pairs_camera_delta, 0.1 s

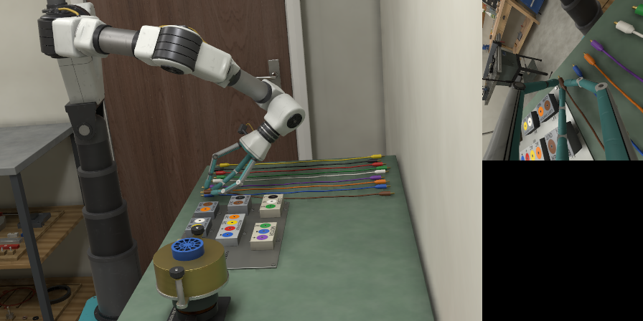R -78 79 1794, -69 71 15, 71 64 28, 12, tips 0 -16 200, 10 4 198, -9 4 198. Base. Camera 664, -11 -94 -31

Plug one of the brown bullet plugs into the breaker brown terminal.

position x=+0 y=-17 z=-10 rotation rx=-0.3 ry=-2.9 rz=-0.9 grip=-12 thumb thumb_x=+0 thumb_y=+0 thumb_z=+0 index index_x=-9 index_y=-1 index_z=-3 middle middle_x=+10 middle_y=-1 middle_z=-3 | base forward=+0 left=+0 turn_left=+0.0
